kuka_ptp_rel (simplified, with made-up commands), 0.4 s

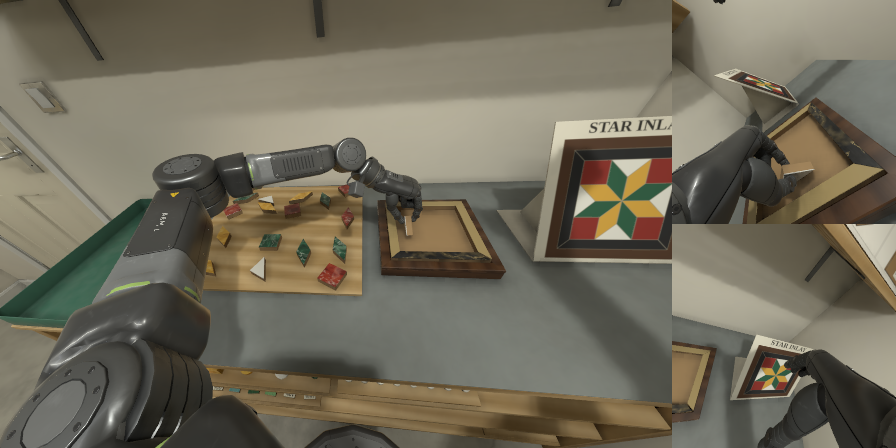R joints 133 18 -83 57 -95 95 -142, 600 -116 1229, 0 0 -100, 100 0 0, 96, tips 15 -12 123, 21 106 124, 4 106 125, -13 107 122, -28 104 102. L joints 105 54 -99 90 123 -42 -39, 577 184 910, 12 -21 -97, -48 84 -24, 4, tips 16 -33 124, 16 -59 125, 6 -45 62, -10 -43 56, -22 -42 51. Torso joints 198. Base. Head 36 35. Camera 136 53 1290, 58 48 -66, 58 -81 -8

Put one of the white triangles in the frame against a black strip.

L: PTP_REL {A1 0.40, A2 -0.63, A3 -0.60, A4 -0.31, A5 -0.69, A6 -0.65, A7 1.02}
L: GRIP(0.0)
